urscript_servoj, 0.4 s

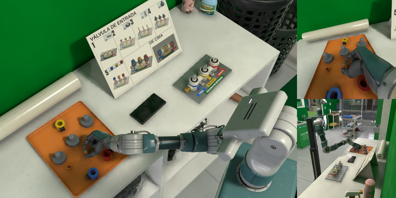R joints 14 21 -30 102 -7 -55 99, 606 -71 938, 50 54 -68, 74 -67 0, 13, tips 15 27 125, 15 67 125, 7 43 74, -10 40 66, -21 39 60. Torso joints 812. Base. Camera 147 392 2127, 23 -54 -81, -91 -41 1
servoj([0.2467, 0.3706, -0.5272, 1.7861, -0.1140, -0.9561, 1.7356])
rq_move(221)
set_thumb([0.015, 0.027, 0.125])
set_index([0.015, 0.067, 0.125])
set_middle([0.007, 0.043, 0.074])
set_ring([-0.010, 0.040, 0.066])
set_little([-0.021, 0.039, 0.060])
set_torso([0.812])
set_base([0.000, 0.000, 0.0000])

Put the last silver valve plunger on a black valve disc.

servoj([0.2450, 0.3710, -0.5266, 1.7860, -0.1149, -0.9548, 1.7359])
rq_move(240)
set_thumb([0.015, 0.032, 0.125])
set_index([0.015, 0.063, 0.125])
set_middle([0.006, 0.044, 0.073])
set_ring([-0.010, 0.040, 0.065])
set_little([-0.021, 0.040, 0.059])
set_base([0.000, 0.000, -0.0001])
